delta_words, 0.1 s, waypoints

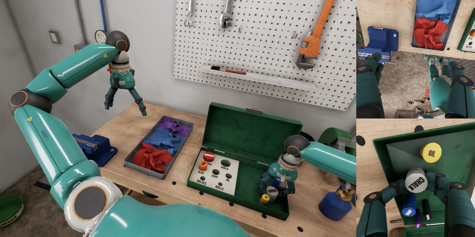R 403 620 454, 0 100 0, -90 0 44, 37, tips 0 -27 145, 12 26 146, -12 27 147. L -179 368 613, 0 100 0, 96 0 -29, 126, tips 0 75 145, 12 -74 147, -12 -74 147. Base. Camera 665, 3 55 83, 100 -5 0

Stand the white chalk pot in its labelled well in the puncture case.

R right 0 ccw 1 close 15t500508498i500493498m500493499 L tipaway 0 B500501500
